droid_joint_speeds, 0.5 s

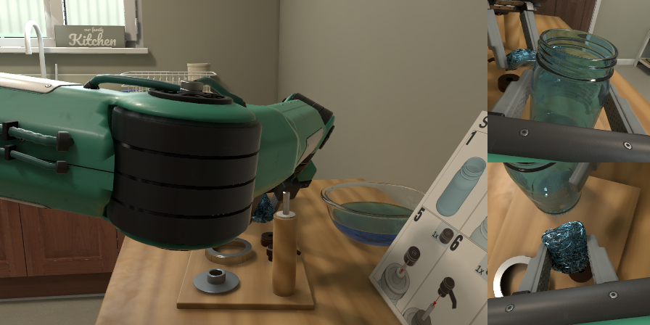R joints 82 42 -88 90 -69 62 -51, 640 -118 75, -2 59 -81, 100 3 0, 39. L joints 61 12 -57 50 136 -98 89, 627 -19 86, -61 -79 -11, -79 61 0, 76. Torso joints 528. Base. Camera 295 -799 343, 40 89 -24, 91 -41 1

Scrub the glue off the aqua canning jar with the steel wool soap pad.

[0.00, -0.01, 0.00, 0.00, 0.00, 0.00, 0.00, 0.71, 0.00, 0.00, 0.00, 0.00, 0.00, 0.00, 0.00, 0.40, 0.000, 0.000, 0.000, 0.000]
